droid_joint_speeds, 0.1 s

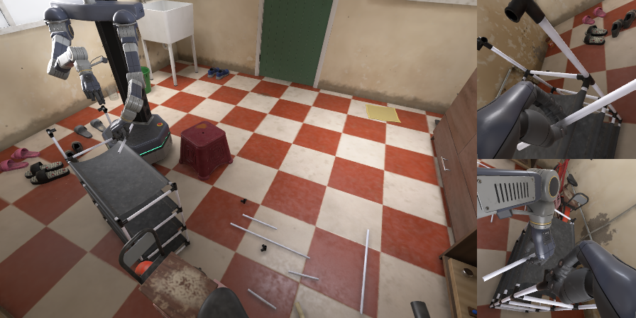R joints -23 67 -43 60 28 -79 22, 527 214 791, 0 0 -100, 78 63 0, 0, tips 15 40 124, 23 48 125, 6 49 124, -10 42 60, -21 41 54. L joints 23 55 -1 34 37 -94 -98, 587 306 615, 0 1 -100, -23 97 1, 7, tips 15 -33 125, 24 -54 126, 6 -55 125, -10 -43 56, -22 -41 51. Torso joints 379. Base. Camera 1538 1025 1392, -74 -7 -67, -11 99 1

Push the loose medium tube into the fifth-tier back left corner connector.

[0.00, -0.04, -0.01, -0.03, -0.02, 0.06, -0.01, 1.00, 0.000, 0.000, 0.000, 0.000, 0.000, 0.000, 0.000, 0.000, 0.000, 0.000, 0.000, 0.000, 0.000, 0.000, 0.000, 0.00, 0.00, 0.00, 0.00, 0.00, 0.00, 0.00, 1.00, 0.000, 0.000, 0.000, 0.000, 0.000, 0.000, 0.000, 0.000, 0.000, 0.000, 0.000, 0.000, 0.000, 0.000, 0.000, 0.000, 0.000, 0.000, 0.00]
